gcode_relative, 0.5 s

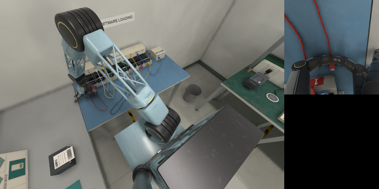R 689 279 805, 3 8 -100, 27 96 8, 0, tips 0 -13 158, 30 124 157, 0 8 160, -30 124 158. Base. Camera -3 164 1630, 44 -31 -85, -57 -82 0

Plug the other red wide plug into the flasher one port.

G91 G1 X0.0 Y0.0 Z0.4
M100 (thumb) 0.0 1.9 -2.2
M100 (index) 0.0 -5.2 4.2
M100 (middle) 0.0 -3.5 -2.2
M100 (ring) 0.0 -3.8 2.4
